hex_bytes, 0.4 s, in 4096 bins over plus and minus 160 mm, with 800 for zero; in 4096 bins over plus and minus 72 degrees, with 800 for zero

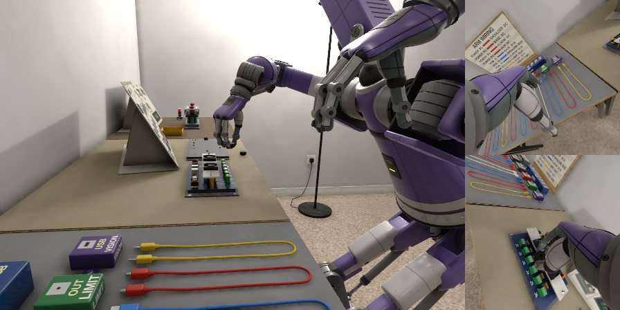R -6 201 878, 1 100 0, -69 0 -72, 18, tips 15 29 124, 24 63 125, 6 62 125, -10 43 56. L 173 58 398, 1 100 0, 99 -1 11, 96, tips 15 12 123, 21 -106 124, 4 -106 125, -13 -107 122. Base. Camera 317, 0 26 96, 100 -1 0

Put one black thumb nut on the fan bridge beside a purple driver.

800800800800800800F6D8008008008008008008008008008008008008008008008008008000008008008008008008008008008008008008007E7814801
